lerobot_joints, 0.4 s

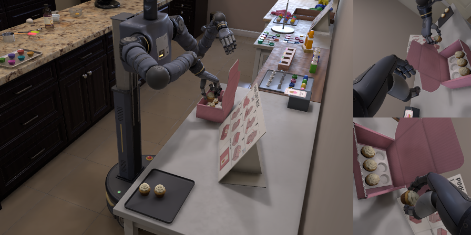R joints 91 43 -97 136 47 -73 51, 429 -81 159, 20 -20 -96, 71 70 0, 37, tips 15 21 124, 24 73 126, 7 73 126, -10 41 62, -21 39 56. L joints 12 43 25 139 90 -85 -31, 399 237 277, 47 -20 -86, -32 87 -38, 32, tips 15 -23 124, 21 -70 125, 4 -71 125, -12 -71 121, -28 -73 109. Torso joints 738. Base. Camera 928 -1557 964, -36 78 -52, 90 43 3
{"right_j1.pos": 90.5, "right_j2.pos": 43.0, "right_j3.pos": -97.0, "right_j4.pos": 136.4, "right_j5.pos": 46.5, "right_j6.pos": -73.1, "right_j7.pos": 51.3, "right_grip.pos": 38, "right_thumb_x.pos": 14.9, "right_thumb_y.pos": 21.1, "right_thumb_z.pos": 124.2, "right_index_x.pos": 24.0, "right_index_y.pos": 73.0, "right_index_z.pos": 125.6, "right_middle_x.pos": 6.6, "right_middle_y.pos": 73.1, "right_middle_z.pos": 125.6, "right_ring_x.pos": -10.0, "right_ring_y.pos": 41.2, "right_ring_z.pos": 62.0, "right_little_x.pos": -21.1, "right_little_y.pos": 39.4, "right_little_z.pos": 55.9, "left_j1.pos": 11.7, "left_j2.pos": 43.4, "left_j3.pos": 24.6, "left_j4.pos": 138.5, "left_j5.pos": 90.1, "left_j6.pos": -85.5, "left_j7.pos": -30.9, "left_grip.pos": 33, "left_thumb_x.pos": 15.0, "left_thumb_y.pos": -23.3, "left_thumb_z.pos": 124.0, "left_index_x.pos": 21.4, "left_index_y.pos": -70.1, "left_index_z.pos": 125.1, "left_middle_x.pos": 3.6, "left_middle_y.pos": -70.7, "left_middle_z.pos": 125.1, "left_ring_x.pos": -12.2, "left_ring_y.pos": -70.6, "left_ring_z.pos": 121.3, "left_little_x.pos": -28.0, "left_little_y.pos": -72.7, "left_little_z.pos": 109.2, "t1.pos": 737.9, "forward.pos": 0.0, "left.pos": 0.0, "turn_left.pos": 0.0}

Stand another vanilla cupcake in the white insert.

{"right_j1.pos": 82.6, "right_j2.pos": 31.4, "right_j3.pos": -100.1, "right_j4.pos": 131.1, "right_j5.pos": 32.3, "right_j6.pos": -71.7, "right_j7.pos": 53.7, "right_grip.pos": 23, "right_thumb_x.pos": 15.1, "right_thumb_y.pos": 24.0, "right_thumb_z.pos": 124.2, "right_index_x.pos": 23.8, "right_index_y.pos": 71.4, "right_index_z.pos": 125.4, "right_middle_x.pos": 6.6, "right_middle_y.pos": 72.0, "right_middle_z.pos": 125.3, "right_ring_x.pos": -9.9, "right_ring_y.pos": 40.9, "right_ring_z.pos": 62.3, "right_little_x.pos": -20.6, "right_little_y.pos": 39.4, "right_little_z.pos": 56.3, "left_j1.pos": 11.7, "left_j2.pos": 43.3, "left_j3.pos": 24.6, "left_j4.pos": 138.5, "left_j5.pos": 90.1, "left_j6.pos": -85.5, "left_j7.pos": -30.9, "left_grip.pos": 34, "left_thumb_x.pos": 14.4, "left_thumb_y.pos": -23.3, "left_thumb_z.pos": 124.0, "left_index_x.pos": 21.3, "left_index_y.pos": -70.3, "left_index_z.pos": 125.4, "left_middle_x.pos": 3.7, "left_middle_y.pos": -70.5, "left_middle_z.pos": 125.1, "left_ring_x.pos": -12.2, "left_ring_y.pos": -70.7, "left_ring_z.pos": 121.2, "left_little_x.pos": -27.9, "left_little_y.pos": -72.9, "left_little_z.pos": 109.3, "t1.pos": 738.1, "forward.pos": 0.1, "left.pos": 0.0, "turn_left.pos": 0.0}
